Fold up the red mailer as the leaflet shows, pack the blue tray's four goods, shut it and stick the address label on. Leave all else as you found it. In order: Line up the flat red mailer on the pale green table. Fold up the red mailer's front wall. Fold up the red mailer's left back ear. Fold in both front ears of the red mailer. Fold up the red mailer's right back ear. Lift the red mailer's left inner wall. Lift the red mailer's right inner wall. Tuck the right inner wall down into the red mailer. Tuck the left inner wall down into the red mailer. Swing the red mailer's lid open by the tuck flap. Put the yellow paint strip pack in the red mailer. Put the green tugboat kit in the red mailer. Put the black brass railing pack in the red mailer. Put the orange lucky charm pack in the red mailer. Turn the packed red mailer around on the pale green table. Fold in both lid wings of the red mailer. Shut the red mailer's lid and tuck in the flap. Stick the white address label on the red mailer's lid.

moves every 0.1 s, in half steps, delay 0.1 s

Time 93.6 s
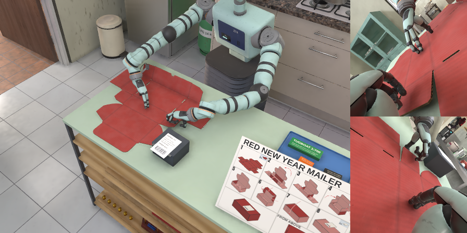C546 R461771546500600497541497409081t514489602i518589604m504591605e491724626 L501773506472596506594529480028t513488590i513433591m505463563e599742529

Rt496506501m502476502 L474490518
Rm502476502 L468474523
L459456528499500494500
Rt496506501 L453450534497500488500
L442458541497500486500t500499500
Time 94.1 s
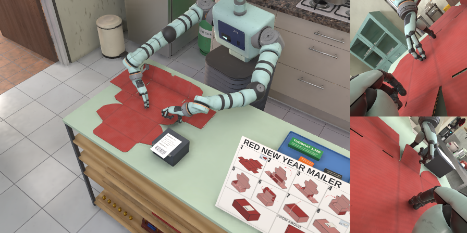C546 R461771546500600497541497409081t513489602i518589604m504590605e491724626 L495767511474596506594527480030t513490591i513433591m505463563e593739530

L436476546497500486500
Rt496506501 L434500546497498490500
R501526514 L436522544497498494500t501499500
R501522514 L448536538498500496500
R501514514m501476502 L463542527
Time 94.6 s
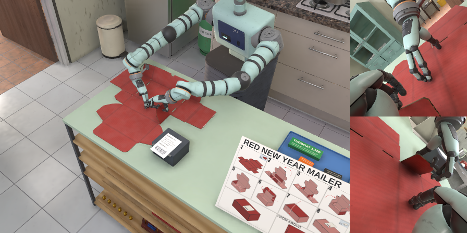C546 R461771546500600497541497409081t513489602i518589604m504590605e491724626 L479764522484599504596516479030t512490591i513433591m505463563e575730539

R501488514 L478530516
R503460514t498503500 L493514507
R507452511t502497501m500497501 L506492503
R509466509t503496500m499516499 L516474497
R509484507t503496500m499520498 L527450488t499500499
